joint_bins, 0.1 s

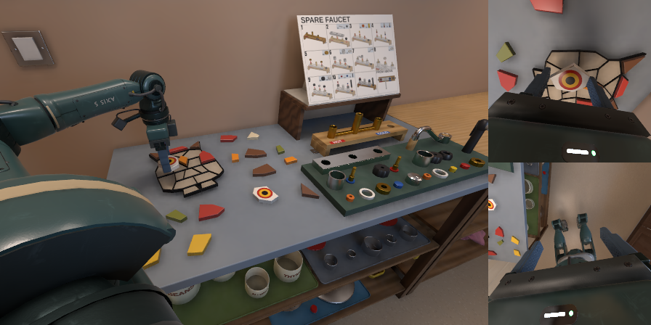R joints 145 20 -104 90 -39 97 -113, 349 -46 352, 0 0 -100, 0 -100 0, 110. L joints 76 100 -75 93 -87 91 -35, 311 593 80, 1 -1 -100, 47 88 -1, 70. Torso joints 340. Base. Head 45 34. Camera 92 62 436, 58 58 -57, 71 -71 0

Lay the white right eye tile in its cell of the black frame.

128 128 128 128 128 128 128 255 127 114 132 108 123 132 85 151 128 128 128 128 128 128
